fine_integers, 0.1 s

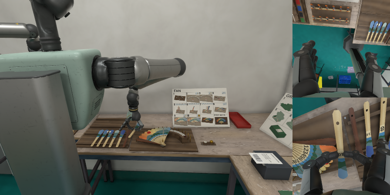R 410 -197 74, 1 4 -100, 24 97 4, 9, tips 0 -15 129, 23 92 137, 0 12 130, -23 90 139. L 418 359 416, -1 0 -100, 0 -100 0, 126, tips 0 76 145, 23 -74 147, 0 -74 147, -23 -74 147. Base. Camera -510 -392 632, 94 11 -33, 10 -99 -5
40997,-19706,7406,3760,31118,597,884,0,-1492,12870,2303,9231,13750,0,1162,13016,-2303,8950,13886,41807,35889,41584,31389,-18,-113,12610,0,7573,14487,2303,-7407,14654,0,-7407,14654,-2303,-7407,14654,0,0,0

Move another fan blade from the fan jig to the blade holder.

40971,-13685,7373,3082,31209,582,0,0,-1303,12792,2303,9239,13743,0,820,12852,-2303,8960,13884,41821,35929,41549,31381,-15,-139,12610,0,7575,14485,2303,-7409,14653,0,-7409,14653,-2303,-7408,14653,12,0,0
